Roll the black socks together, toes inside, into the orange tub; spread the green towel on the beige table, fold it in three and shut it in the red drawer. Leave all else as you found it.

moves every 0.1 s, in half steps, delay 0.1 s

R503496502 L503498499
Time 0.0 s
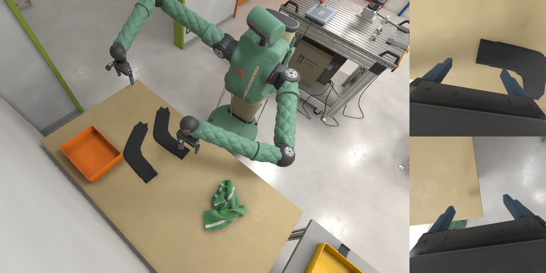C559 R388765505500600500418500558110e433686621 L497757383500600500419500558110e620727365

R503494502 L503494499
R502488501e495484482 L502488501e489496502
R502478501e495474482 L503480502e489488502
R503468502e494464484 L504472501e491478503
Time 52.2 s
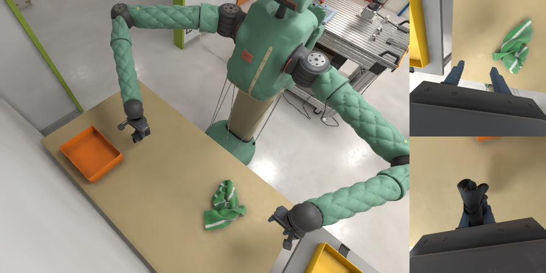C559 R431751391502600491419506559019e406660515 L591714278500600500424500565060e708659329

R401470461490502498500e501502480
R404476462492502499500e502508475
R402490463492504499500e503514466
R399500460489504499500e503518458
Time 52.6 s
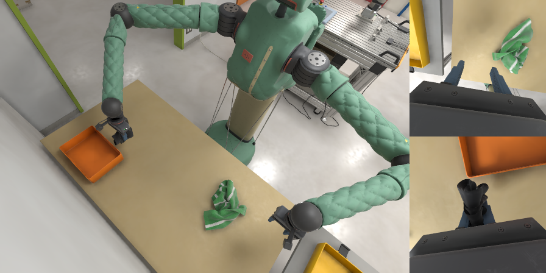C559 R413746384503599486420511559019e406660514 L591714278500600500424500565060e708659329

R399506460489504499500e505522454
R398510461490504498500e507526447
R401512461490504498500e509530440
R410512466490504498500e510532444
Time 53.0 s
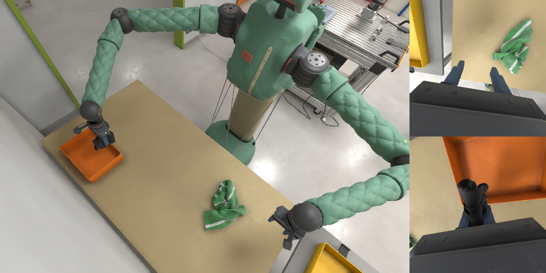C559 R392746375504598480422516560019e407663508 L591714278500600500424500565060e708659329

R437508475492502499500e509526452
R460504487494502500500
R482498494
hold
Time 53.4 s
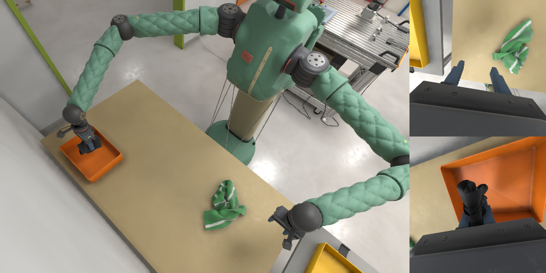C559 R374749368505596474423520561019e408666501 L591715278500600500424500565060e708659329

hold
hold
hold
R501498502499502498500
hold
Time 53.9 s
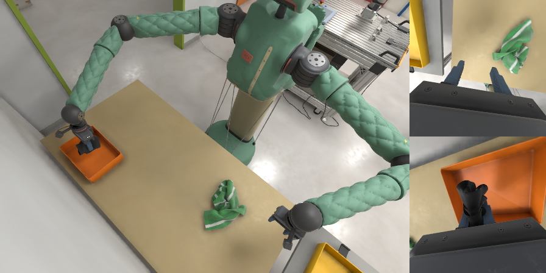C559 R374749367505596474423520561019e408667501 L591715278500600500424500565060e708659329

hold
hold
R501508504
R501522504
R500546503
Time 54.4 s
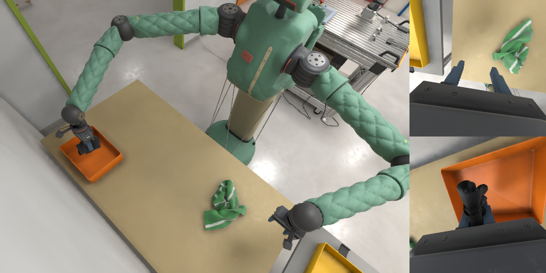C559 R374750367505596473424521561019e408667501 L591715278500600500424500565060e708659329

R500560503
R501570502e511542464
R501568502e511536461
R501560502
